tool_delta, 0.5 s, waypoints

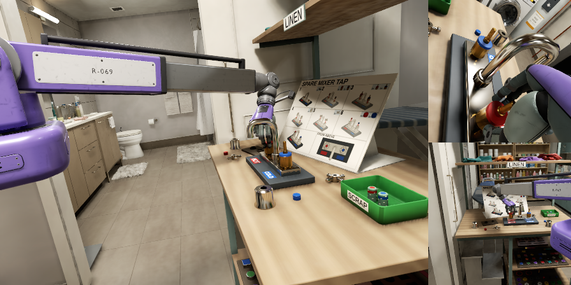R 163 224 874, 1 100 -2, -46 -1 -89, 34, tips 15 22 122, 23 71 123, 6 70 122, -8 29 64, -17 31 57. Base. Camera 304, -3 22 97, 99 13 0

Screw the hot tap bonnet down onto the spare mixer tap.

R500499500500499484512t500495500i500507500m501508500r499501512l500500511 B500500500
